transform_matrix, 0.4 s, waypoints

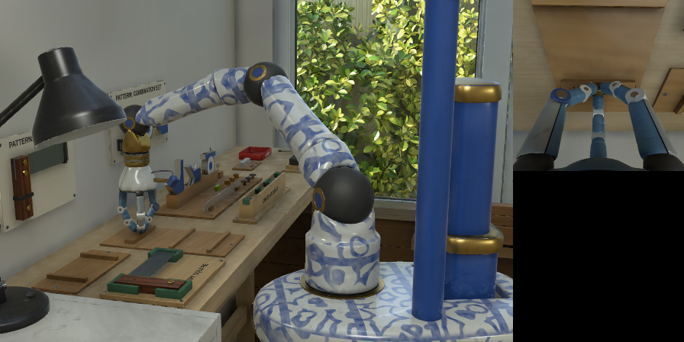R 478 -363 31, 0 0 -100, 76 65 0, 7, tips 0 -11 147, 11 5 147, -11 6 146. Camera 288 1260 533, -5 -97 -22, -100 6 -1
matrix: -0.654 0.757 0.000 0.478 0.757 0.654 0.003 -0.363 0.002 0.002 -1.000 0.031; gripper: 0.007; thumb: 0.000 -0.011 0.147; index: 0.011 0.005 0.147; middle: -0.011 0.006 0.146

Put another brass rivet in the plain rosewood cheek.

matrix: -0.652 0.756 0.061 0.478 0.755 0.654 -0.044 -0.349 -0.073 0.017 -0.997 0.053; gripper: 0.000; thumb: 0.000 -0.006 0.144; index: 0.004 0.002 0.143; middle: -0.004 0.003 0.143
